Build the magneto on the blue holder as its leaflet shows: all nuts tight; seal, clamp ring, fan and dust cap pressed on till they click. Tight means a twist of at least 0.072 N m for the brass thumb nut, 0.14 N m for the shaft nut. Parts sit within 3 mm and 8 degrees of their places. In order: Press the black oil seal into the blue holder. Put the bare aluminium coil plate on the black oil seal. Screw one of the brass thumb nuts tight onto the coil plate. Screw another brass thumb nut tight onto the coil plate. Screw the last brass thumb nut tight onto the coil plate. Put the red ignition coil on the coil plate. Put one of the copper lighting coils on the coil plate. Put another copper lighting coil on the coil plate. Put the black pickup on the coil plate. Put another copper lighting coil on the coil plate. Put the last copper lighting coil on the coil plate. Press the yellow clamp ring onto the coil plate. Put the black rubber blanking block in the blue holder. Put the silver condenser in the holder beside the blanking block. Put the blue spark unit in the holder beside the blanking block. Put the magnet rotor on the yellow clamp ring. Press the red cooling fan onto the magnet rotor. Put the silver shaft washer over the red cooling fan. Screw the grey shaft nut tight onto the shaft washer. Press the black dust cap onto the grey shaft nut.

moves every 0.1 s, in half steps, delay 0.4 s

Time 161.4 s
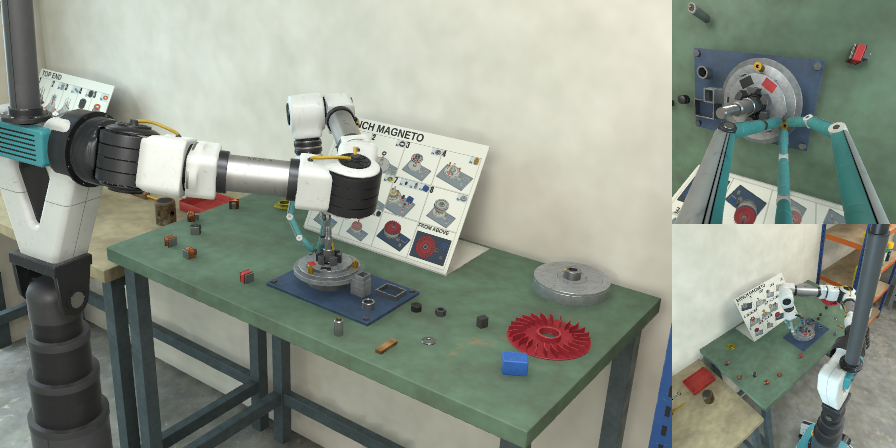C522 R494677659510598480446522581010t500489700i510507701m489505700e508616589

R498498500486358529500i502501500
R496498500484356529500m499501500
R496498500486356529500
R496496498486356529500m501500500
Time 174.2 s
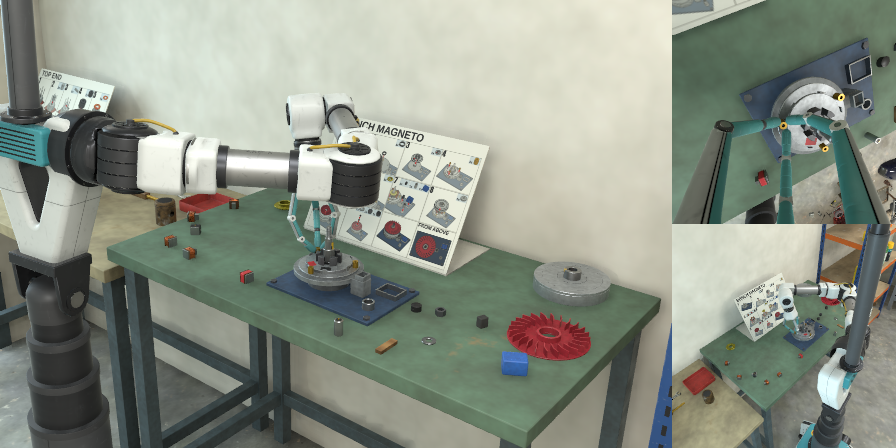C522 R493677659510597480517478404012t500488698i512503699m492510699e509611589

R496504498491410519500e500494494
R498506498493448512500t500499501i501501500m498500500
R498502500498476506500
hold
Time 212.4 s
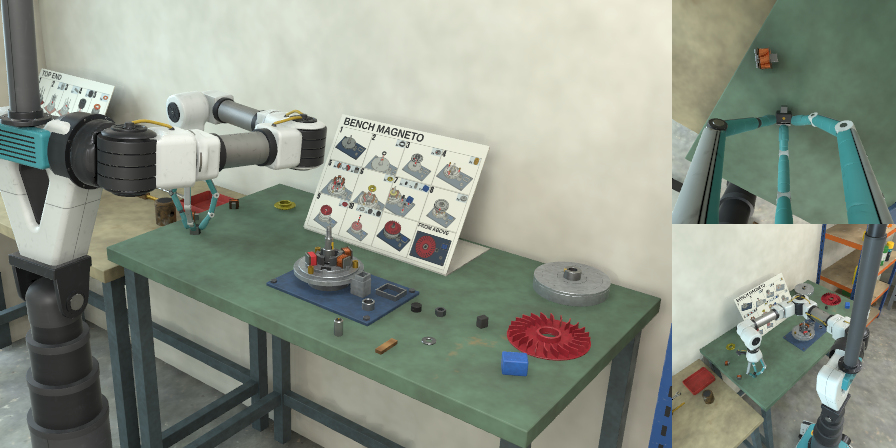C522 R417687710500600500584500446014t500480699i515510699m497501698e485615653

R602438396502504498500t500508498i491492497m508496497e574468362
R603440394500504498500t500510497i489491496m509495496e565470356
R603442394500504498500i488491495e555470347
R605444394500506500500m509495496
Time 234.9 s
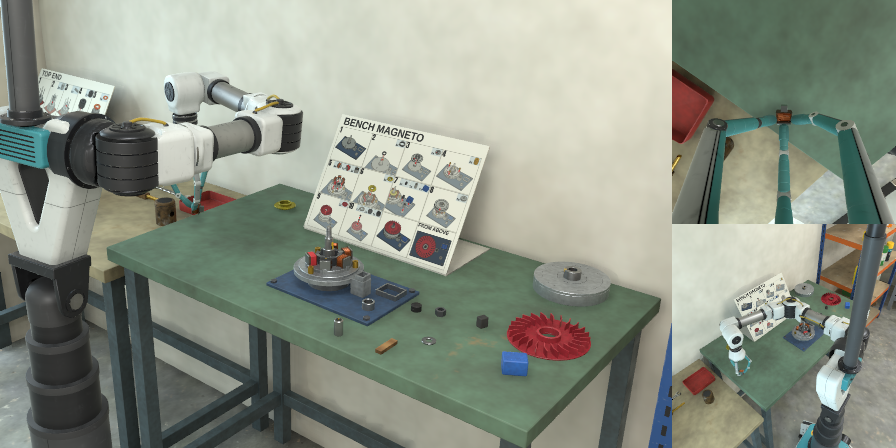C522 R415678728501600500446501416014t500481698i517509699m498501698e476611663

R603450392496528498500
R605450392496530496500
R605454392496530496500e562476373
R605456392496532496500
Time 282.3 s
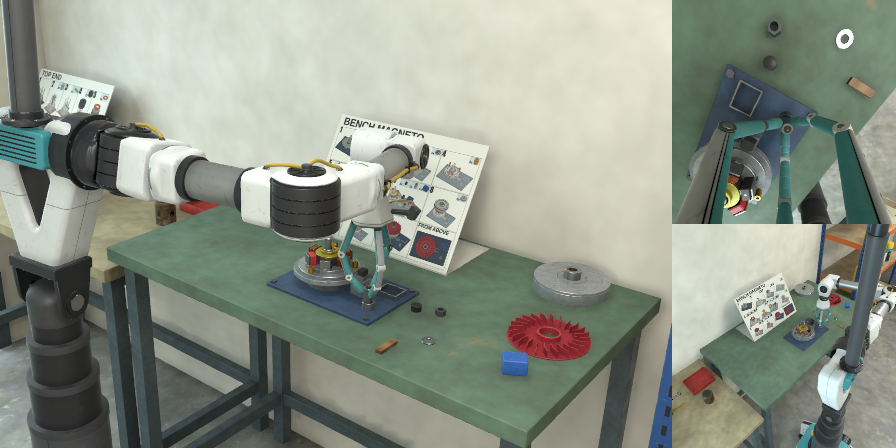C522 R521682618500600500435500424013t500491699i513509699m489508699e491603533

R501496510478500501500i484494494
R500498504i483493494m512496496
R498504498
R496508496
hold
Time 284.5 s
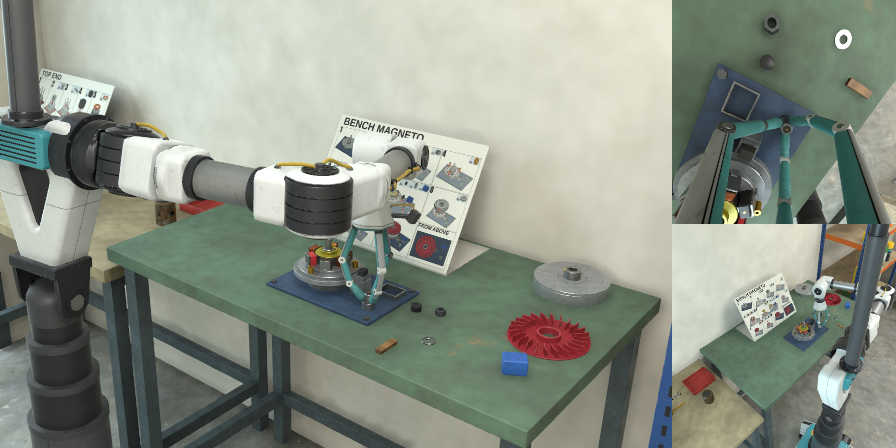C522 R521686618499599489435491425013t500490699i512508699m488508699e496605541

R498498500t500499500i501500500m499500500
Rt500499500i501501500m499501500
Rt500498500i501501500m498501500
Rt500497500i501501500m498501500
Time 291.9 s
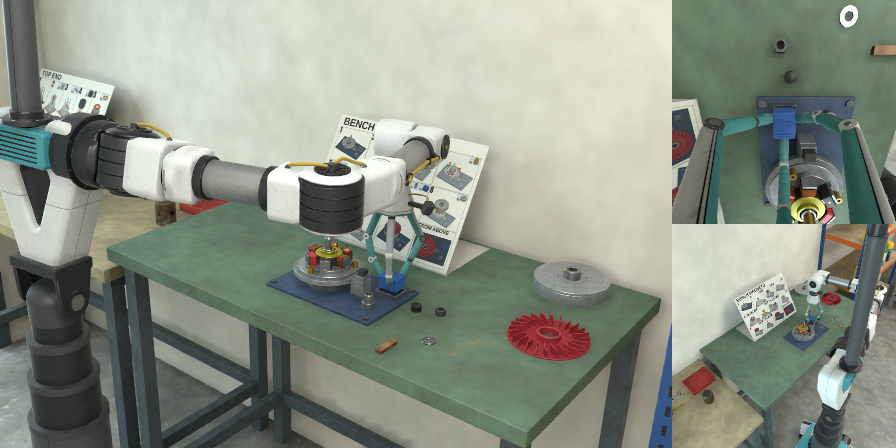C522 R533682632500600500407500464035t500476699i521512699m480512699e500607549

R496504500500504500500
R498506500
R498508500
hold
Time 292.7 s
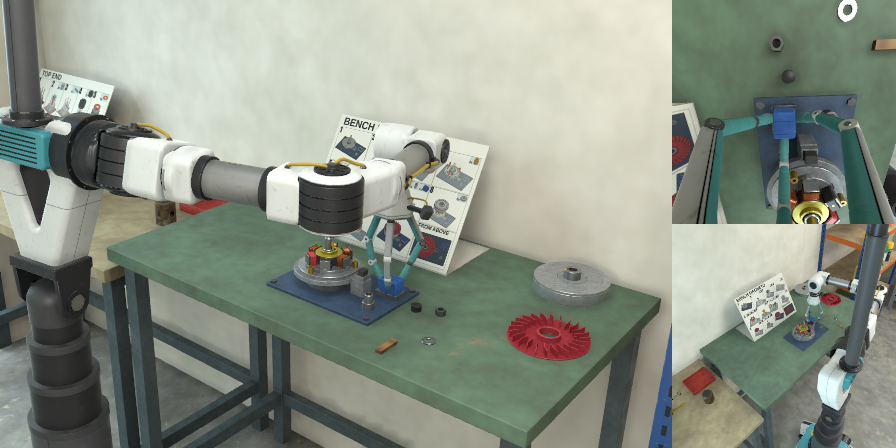C522 R532684632500600500405500468035t500476699i521512699m480512699e500607549

R496500500
R496504500
R496508500
R498508500i484487493m513491495
hold
R498500500
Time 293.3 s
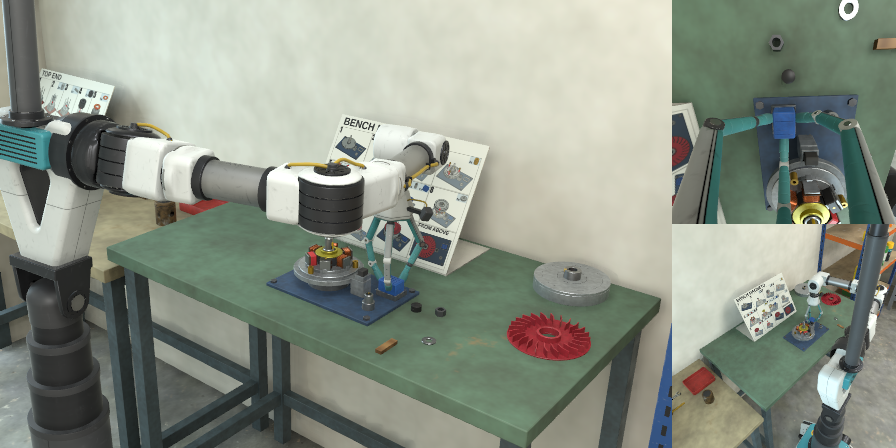C522 R532684632500600500405500468035t500476699i521512699m480512699e500607549

hold
hold
Rt500507498i492493497m507496498
Rt500499500i500500501m500500501
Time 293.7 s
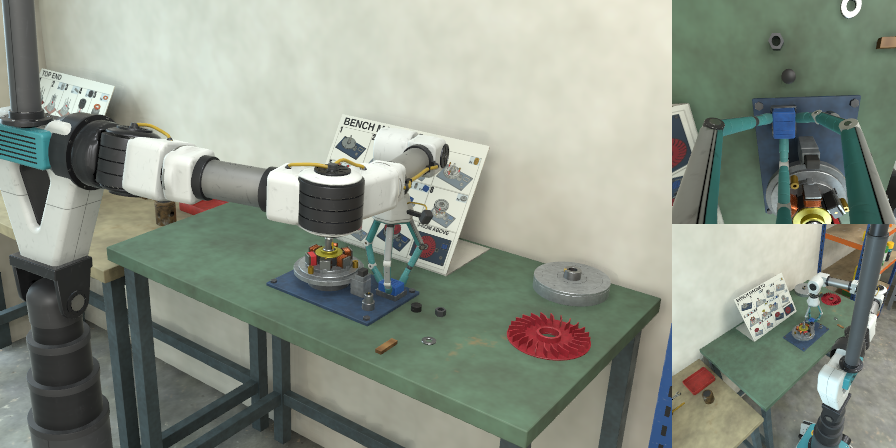C522 R532686632500600500405500468034t500476699i521512699m480511699e500608549

Ri501500500m499500500
Rt500499500i501501500m499501500
Rt500498500i501501499m498501499
Ri501500500
Ri501500500
hold
Rm499501500
R496494500t500499500i501501500m499501501
Rm498501501
R496492500
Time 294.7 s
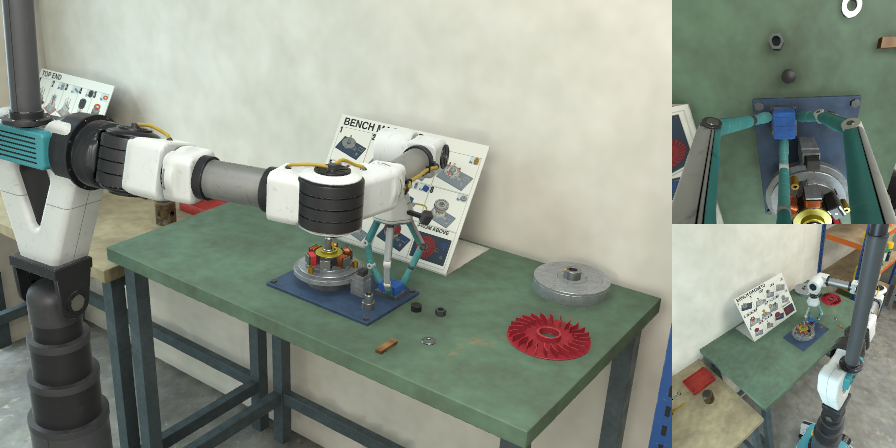C522 R532686632500600500405500468041t500472699i524513699m477513698e500608549

R498478500
R498452498
R504430504
R513422517
R530438534
R547466551
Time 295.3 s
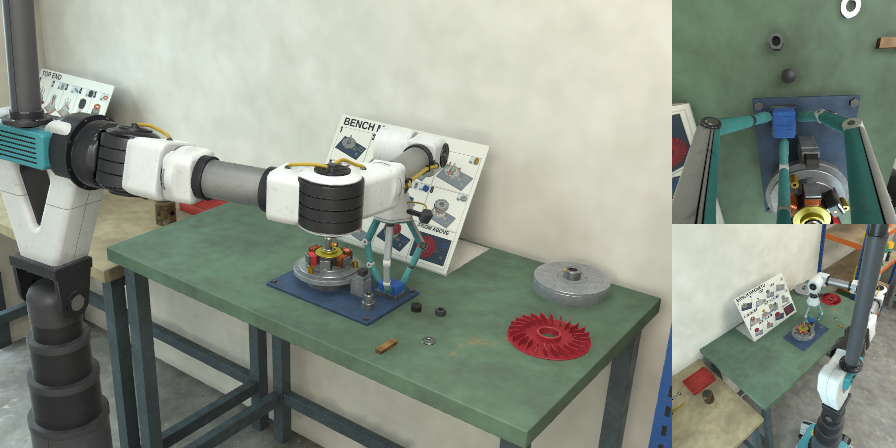C522 R532684632500600500405500468044t500471699i525514699m475514699e500607549

R547488549e524504562
R530498532
hold
hold
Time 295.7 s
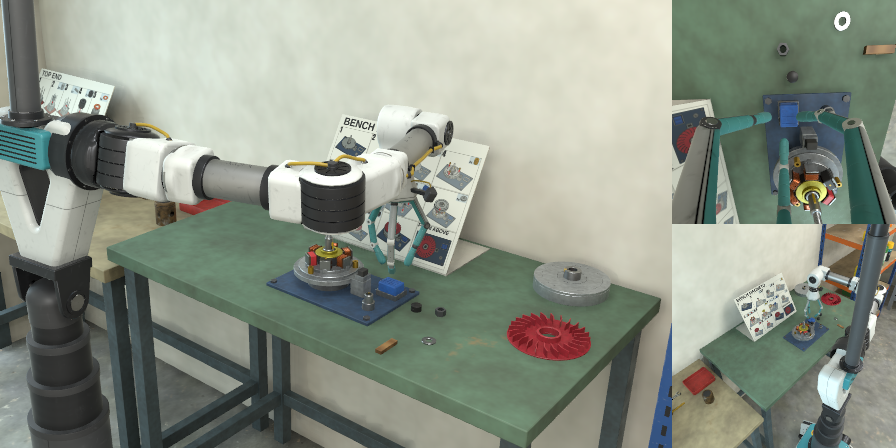C522 R536673636500600501405500468044t500471699i525514699m475514699e503608554

hold
hold
B501497500
B504489500
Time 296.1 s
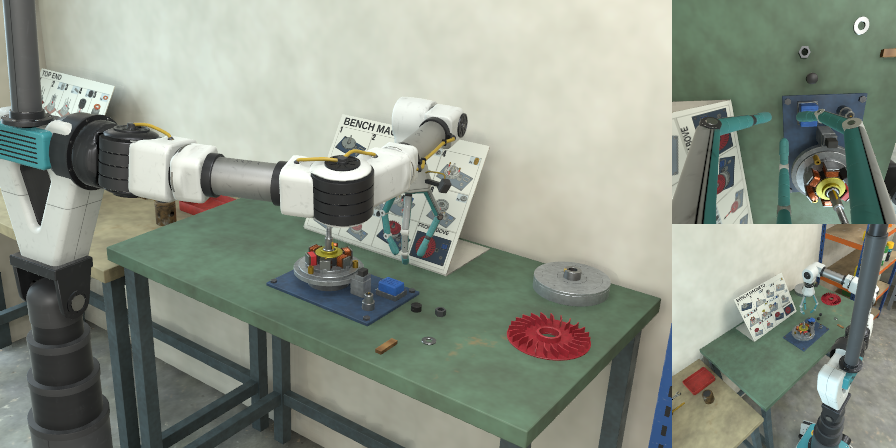C522 R541673641500600500405500468044t500471699i525514699m475514699e504608559

B507477500
B511465500
B514456500
B517449500
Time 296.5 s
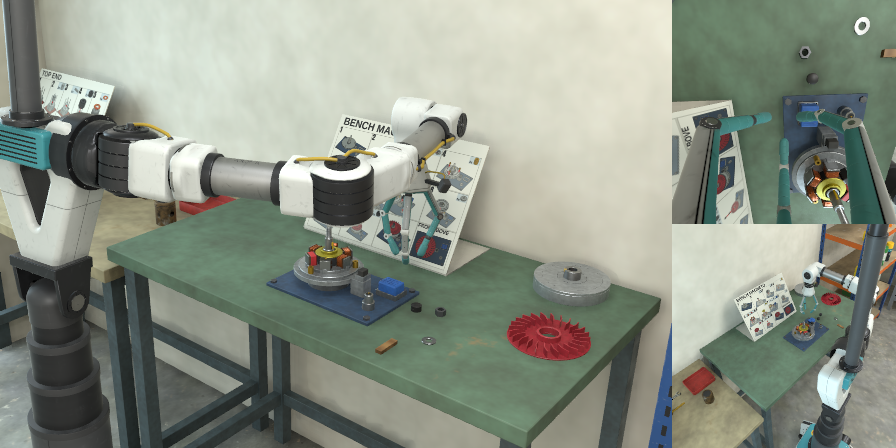C522 R541672641500600500405500468044t500471699i525514699m475514699e506608559

B518445500
B519444501
B518447501
B517451500
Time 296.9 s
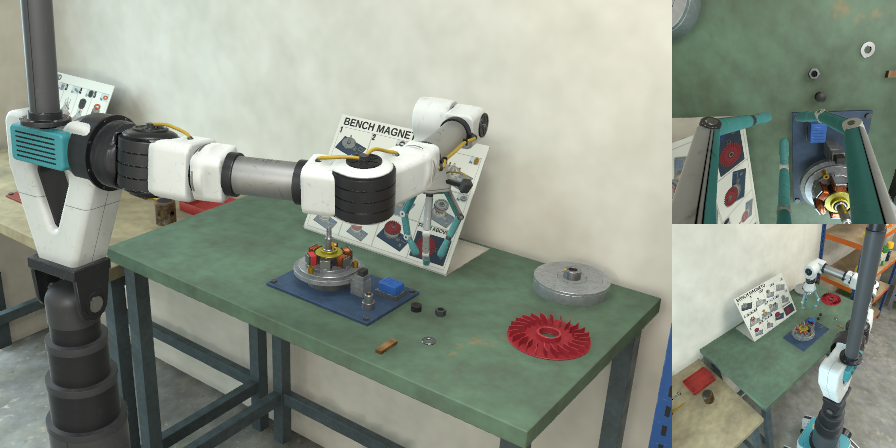C522 R558673637500600500405500468044t500471699i525514699m475514699e524608555

B514458500
B511467500
B508478500
B504489500
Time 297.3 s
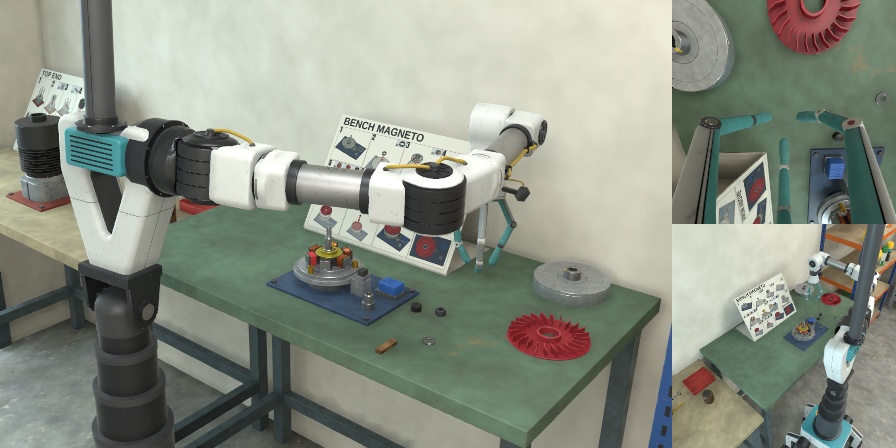C522 R580673632500600500405500468044t500471699i525514699m475514699e543608550

hold
hold
hold
hold
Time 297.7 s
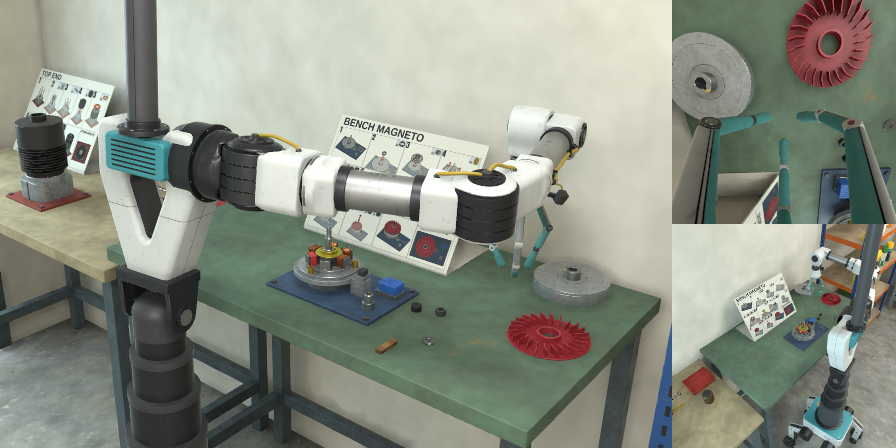C522 R596673628500600501405500468044t500471699i525514699m475514699e558607547

hold
hold
hold
hold
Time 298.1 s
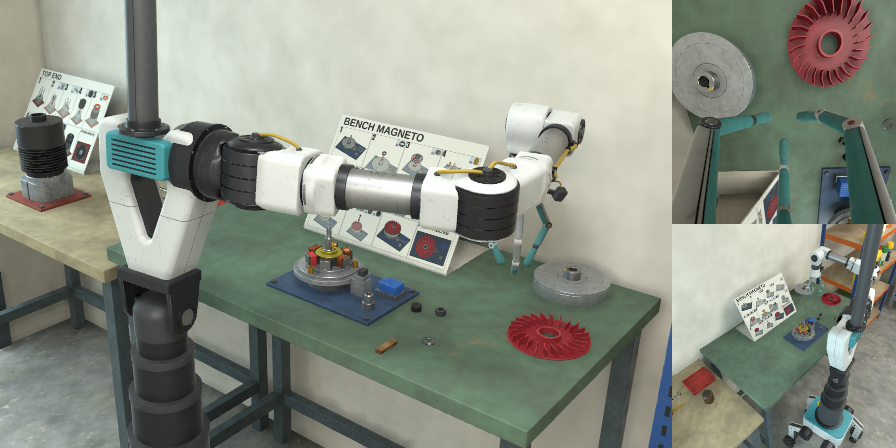C522 R594672629500600500405500467044t500471699i525514699m475514699e559607547

hold
R515480509t500497500i502501500m498501500
R539466518t500492500i507504500m493504500
R578472539t500487500i512507500m489507500
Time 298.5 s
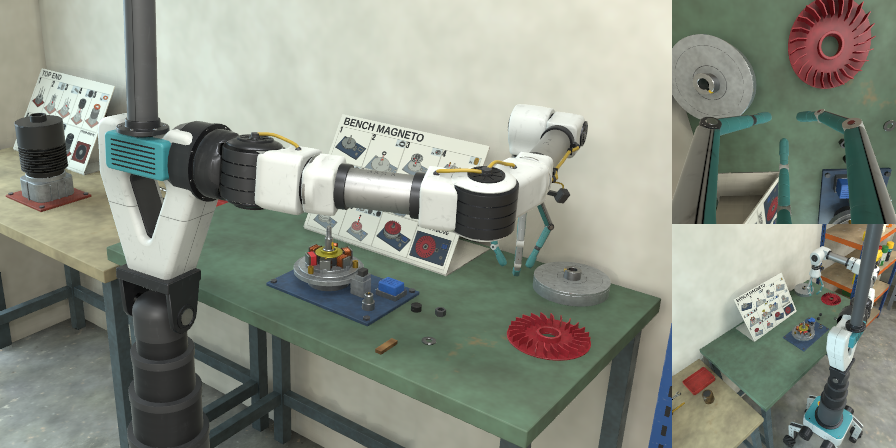C522 R596673629500600500405500467044t500471699i525514699m475514699e559608547

R605492550t500484500i515509500m485508500
R625512562t500483500i516509500m484509500
R629524562t500483500i515509500m484509500
R609538553t500483500i515509500m485509500
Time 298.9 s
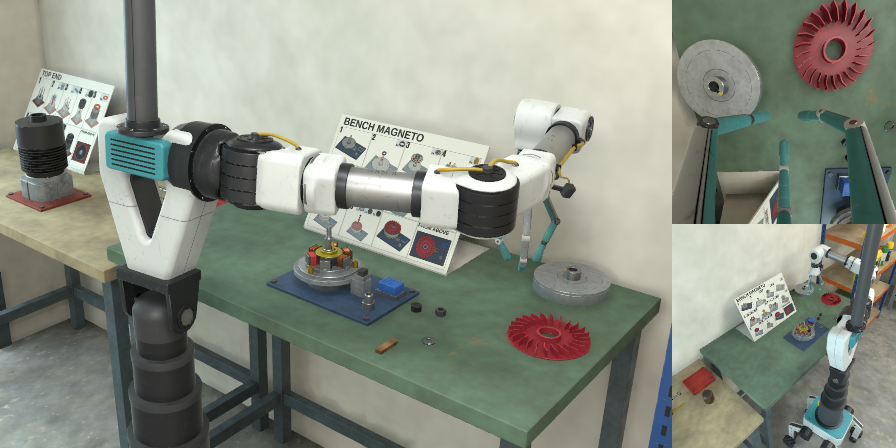C522 R602669632500600500405500467059t500464699i531518699m469518699e561607553

R582544537t500483500i515509500m485509500
R547534521t500483500i516509500m485509500
Rt500483500i516509500m485509500
Rt500483500i515509500m485509500
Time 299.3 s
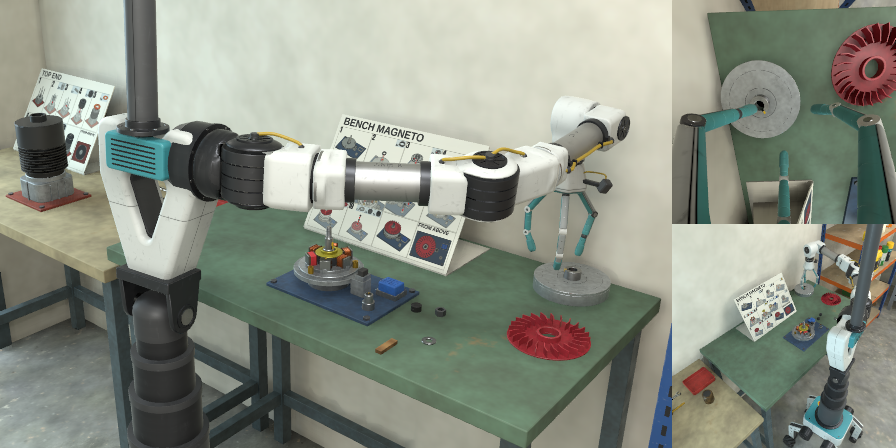C522 R621672641498600500405498467098t500444699i548528699m452528700e563608569

Rt500483500i515509500m485509500
R496498498t500485500i513508500m486508500
hold
hold
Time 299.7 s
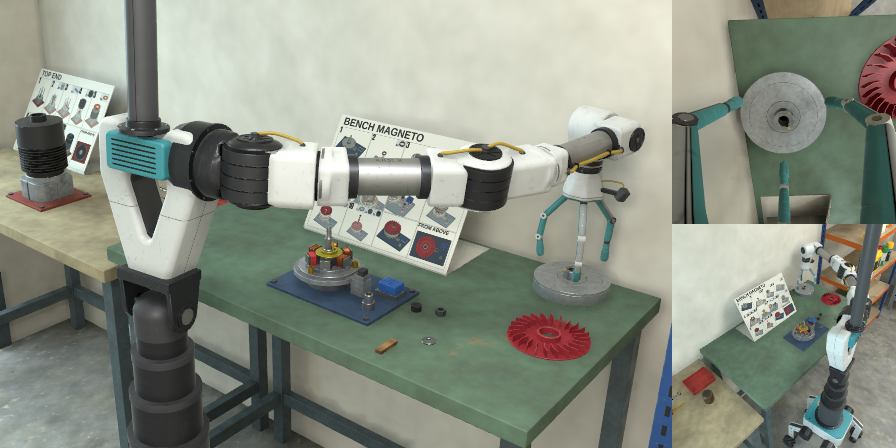C522 R629678645499600500405499467149t500419699i570541700m430540700e563609583

hold
R496496498
hold
hold
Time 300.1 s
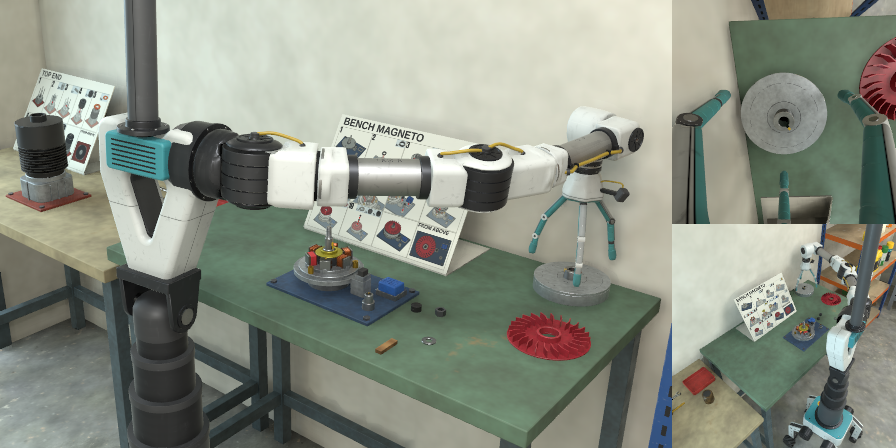C522 R629678645500600500405500467175t500404699i583549699m416549700e564609582

R498506498t500506500i496497500m505497500
R498518498
R498538498t500505500i496497500
R496550500t500505500i496498500m503498499
R496552500t500505500i496498500m503498500
R496546500t500505500i496498500m503498500
R496528500t500505500i497498500m504498500
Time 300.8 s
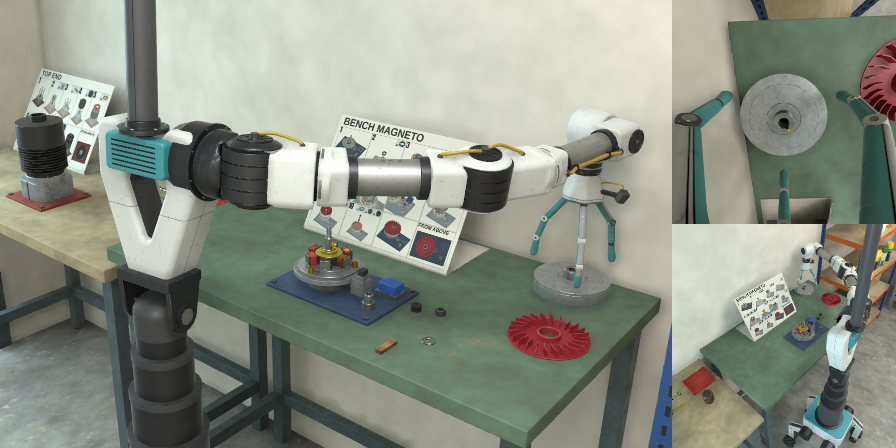C522 R630680644500600500405500467169t500410699i579546700m421546700e563611582

Rt500505500i496498500
Rt500501500i497498500m503498500
Ri497498500m499500500
Rt500508502i493496502m507495502
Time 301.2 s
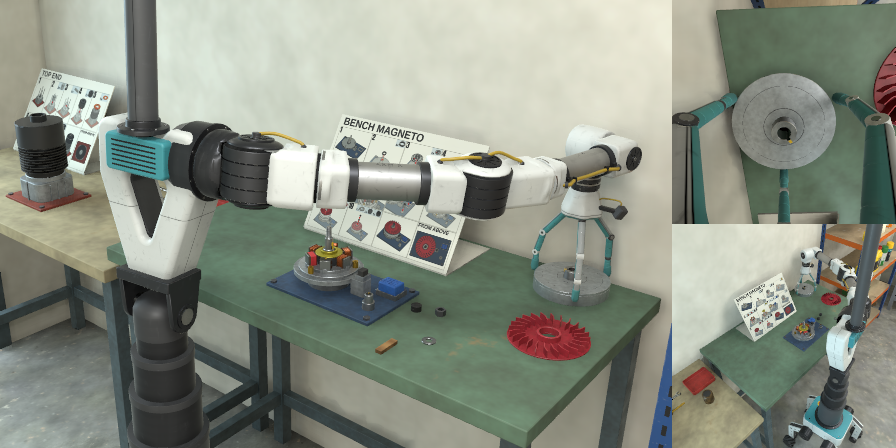C522 R630688644500600500405500467160t500415699i575543700m424544700e563613583

Rt500524503i476486504m526485504
Rt500537502i458476502m544475502
Rt500541501i452472500m549472500
Rm548471500
Ri452471500
hold
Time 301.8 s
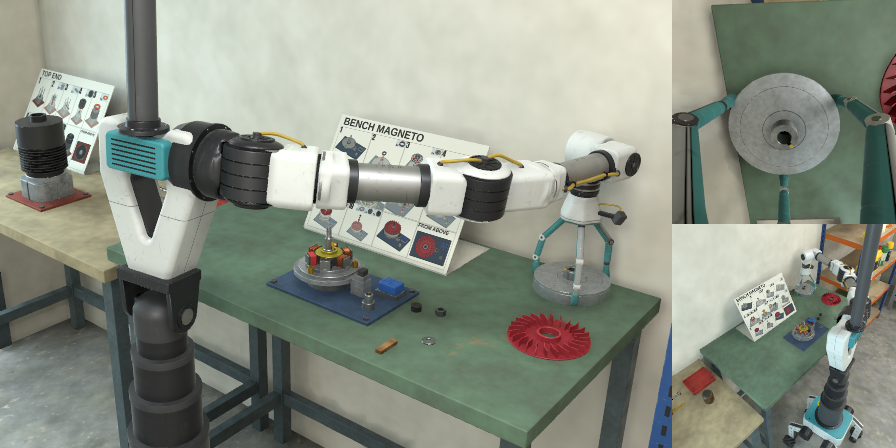C522 R630690644500600500405500467151t500419699i571541700m428542700e563614583

hold
R488476497500494498500
R480454497500486498500
R450430493500472498500
R420408493502458498500t500538502i453470500
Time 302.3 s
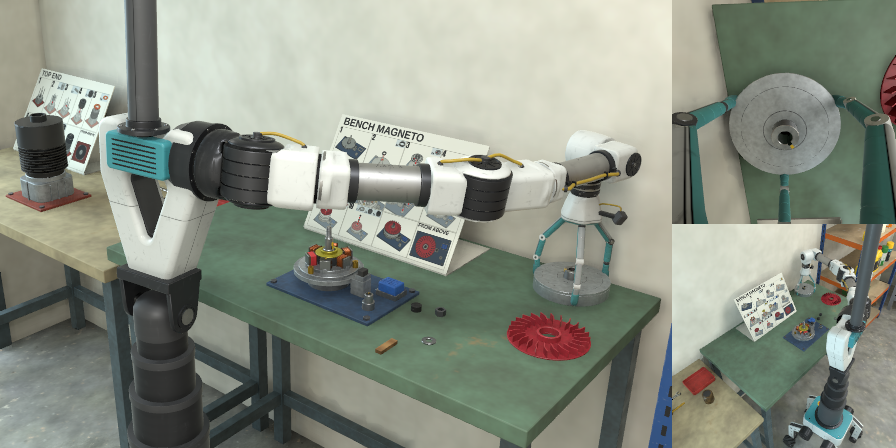C522 R630690645500600500405500467149t500420699i570541700m429542700e563614583

R388396489500448500500
R374406488500442500500
R370418490500438502500
R368428490500434502500
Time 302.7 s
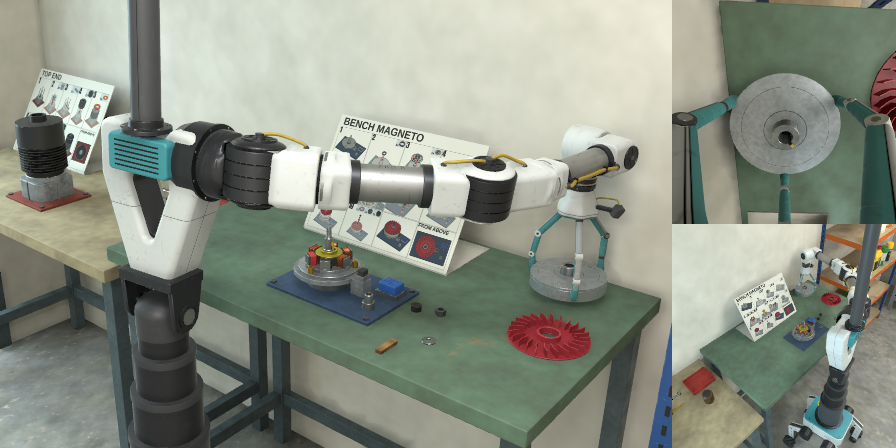C522 R624683644501600500411500455149t500421699i570542700m429542700e564612575

R368432490500430502500
R368434490500426502500
R368436492498422504500
R368440494498420504500m547470500
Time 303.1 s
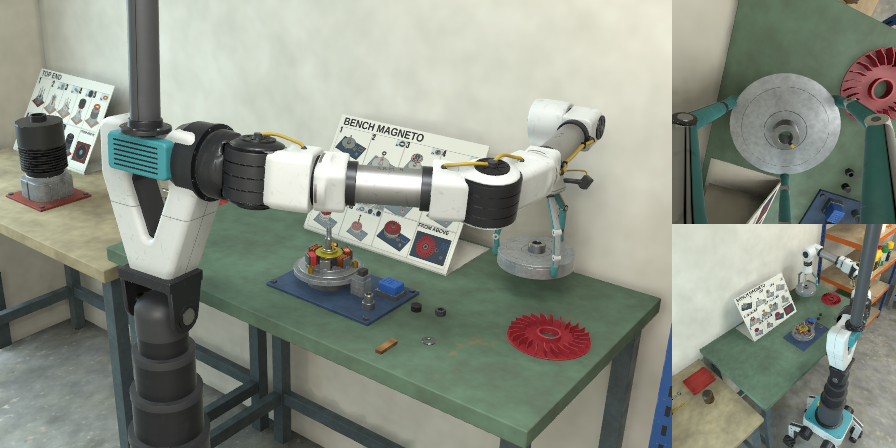C522 R604671642501600500432501426149t500421699i570542700m429542700e562609562

R366446498498416502500e497488484
R364450500500414502500e497488486
R362452502500414502500e500490498
R362456504500414502500e502494508
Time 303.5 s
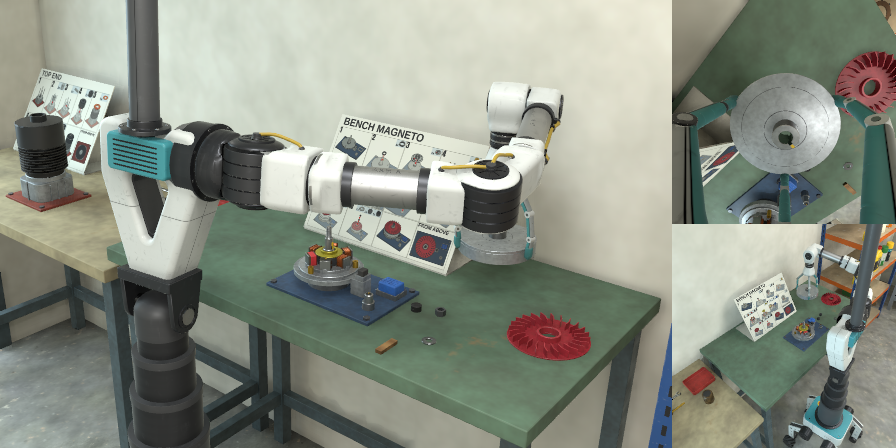C522 R582663640501600500471500404149t500421699i570542700m429542700e561607555

R363458506498416502500e505494522
R363458508498418502500
R361460510498420502500
R361462510500424502500
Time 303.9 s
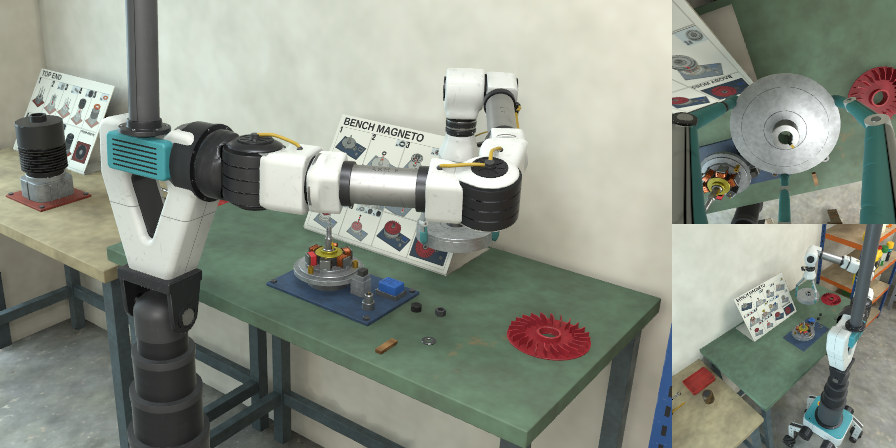C522 R562657640501600500515500401149t500421699i570542700m429542700e561606554

R361468512500428502500
R361474512500434502500i453469500m546470501e508490573
R361482514498438502500e507488585
R365490514498440500500
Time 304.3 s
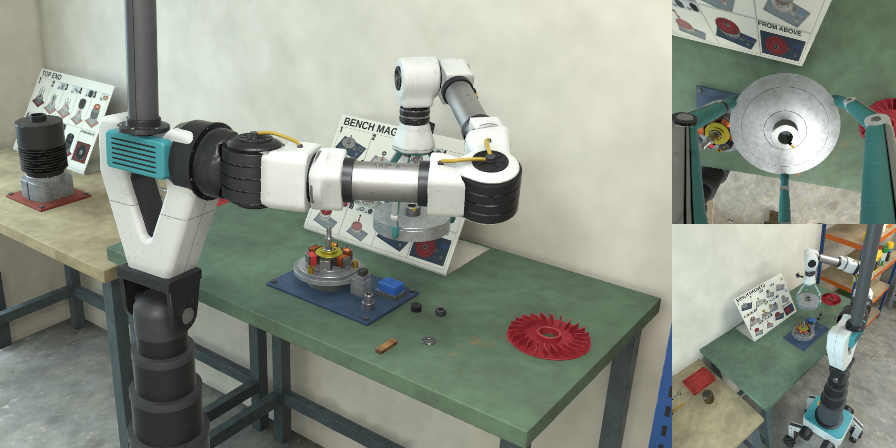C522 R536652642501600500564499423149t500421699i570542700m429542700e562605562

R379502515500444500500
R397514512500448500500
R434512506500464502500
hold
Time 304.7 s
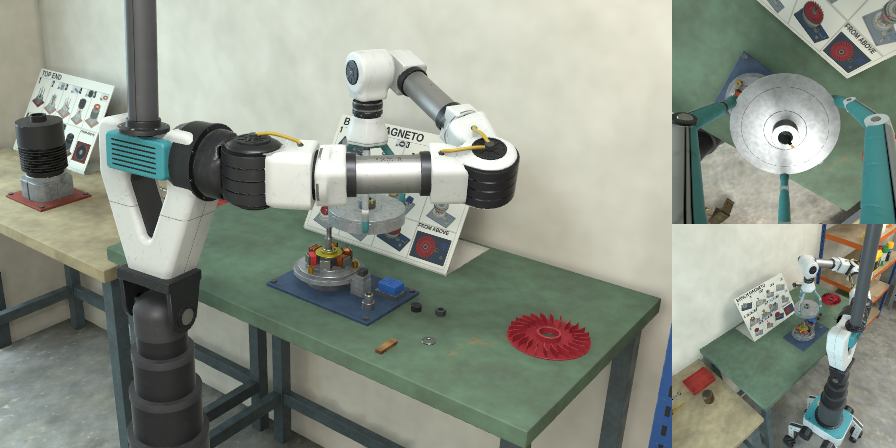C522 R513650644501600500588499453149t500420699i570542700m429542700e564603578

hold
hold
hold
hold
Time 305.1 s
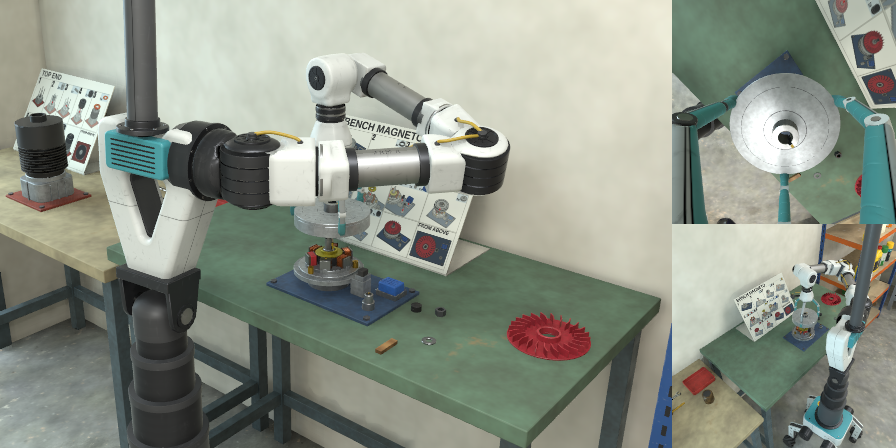C522 R500654646501600500597499475149t500420699i570542700m429542700e563604589

hold
R492494502500502500500
R490502505500504500500
R490518505
R492532504500502498500
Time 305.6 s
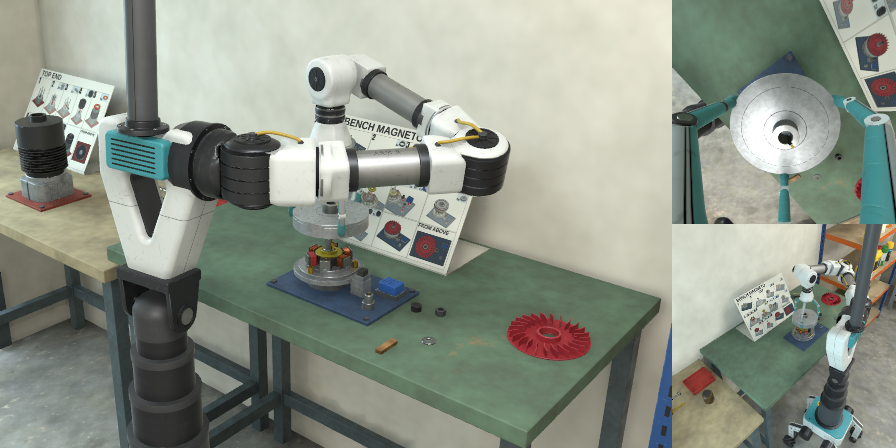C522 R500654646500600500597500476149t500420699i570542700m429542700e563604589

R494544500
R494546498
R496530498
R496510498
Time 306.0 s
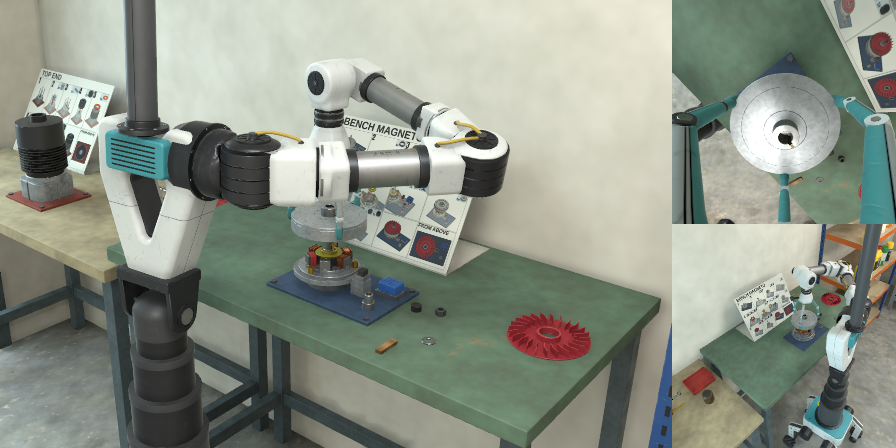C522 R499657647500600500597500474149t500420699i570542700m429542700e563605590

Ri452471500m548471500
hold
hold
R496490498500498500500
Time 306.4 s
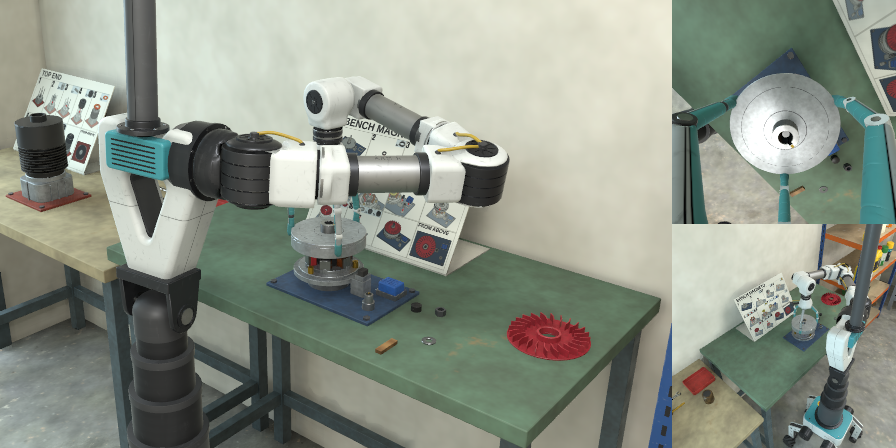C522 R499665646500600500597500474149t500420699i570542700m429542700e563610589

R496492498
hold
R498494500
R498496500
R498500500
R496506500
